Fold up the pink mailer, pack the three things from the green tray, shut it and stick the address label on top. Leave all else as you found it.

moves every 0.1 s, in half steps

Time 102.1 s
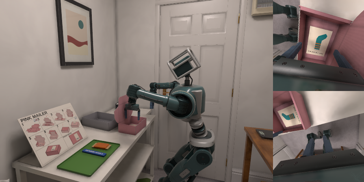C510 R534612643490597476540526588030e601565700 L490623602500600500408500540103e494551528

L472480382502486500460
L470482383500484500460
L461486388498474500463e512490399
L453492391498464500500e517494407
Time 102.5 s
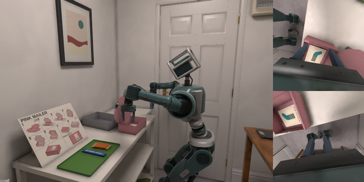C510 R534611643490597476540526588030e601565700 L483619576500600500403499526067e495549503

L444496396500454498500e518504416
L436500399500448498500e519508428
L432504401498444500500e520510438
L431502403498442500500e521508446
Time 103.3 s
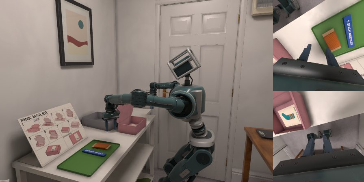C510 R534611643490597476540526588030e601565700 L453620533500600500417500445048e503553478

L431520407500436500500
L433522407498436500500e498510500
L438526416498444502500
L448528429500456502500
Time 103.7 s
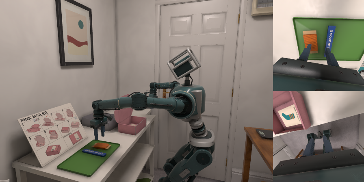C510 R534611643489597476540526588030e601565700 L438625514501600500451500413048e502557477

L464532447500474502500
L478532465500490502500
L488524480
L495512489
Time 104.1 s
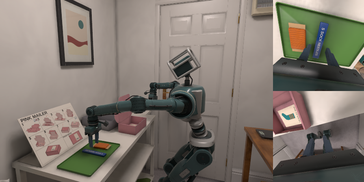C510 R534611643490597476540526588030e601565700 L433632505500600501462501407048e501561478

L499504496498500500500
hold
L500500502500500500500
hold
hold
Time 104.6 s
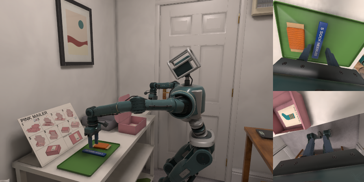C510 R534611643490597476540526588030e601565700 L432632505500600500462500407048e501561478

L498516502
L496532503
L496538503
L496534503
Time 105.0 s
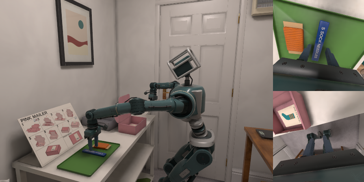C510 R534611643490597476540526588030e601565700 L432638505500600500462500407048e500564479

L498530502
L498526500
L500524500
L500522500
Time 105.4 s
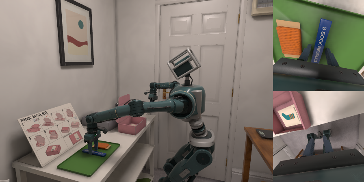C510 R534611643490597476540526588030e601565700 L431644505500600500462500407048e499567481

L500514500
hold
hold
L500500500500500500480
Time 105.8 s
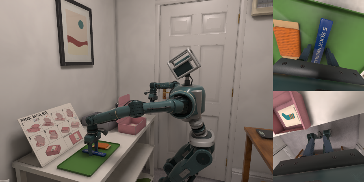C510 R534611643490597476540526588030e601565700 L431646505500600500462500407048e499568481

hold
hold
hold
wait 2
L500498500
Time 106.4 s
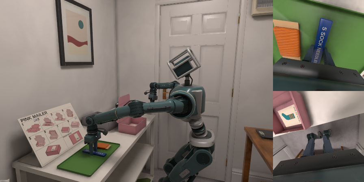C510 R534611643490597476540526588030e601565700 L431646505500600500462500407031e499568481

L500488500
L500470502
L505432507500504500500
L514404518500510500500
